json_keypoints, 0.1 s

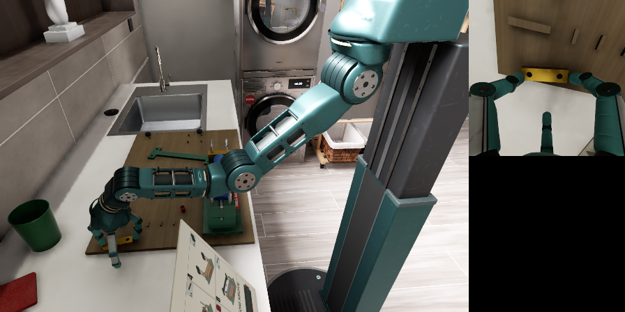R 687 76 39, 7 1 -100, -94 34 -6, 90, tips 0 -50 152, 43 25 152, -52 30 152. Base. Camera 408 619 672, -7 -83 -56, -99 10 -2
{"arm": {"points": [678.5, 74.9, 158.2, 738.8, 57.7, 42.0, 635.2, 95.2, 35.1], "thumb": [0.0, -50.5, 152.5], "index": [43.4, 25.0, 152.3], "middle": [-52.0, 30.0, 152.3]}, "base": [0.0, 0.0, 0.000]}

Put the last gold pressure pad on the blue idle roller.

{"arm": {"points": [680.0, 74.8, 185.8, 745.0, 56.0, 69.7, 631.5, 97.1, 62.5], "thumb": [0.0, -57.1, 152.5], "index": [49.4, 28.6, 152.3], "middle": [-57.0, 32.5, 152.3]}}
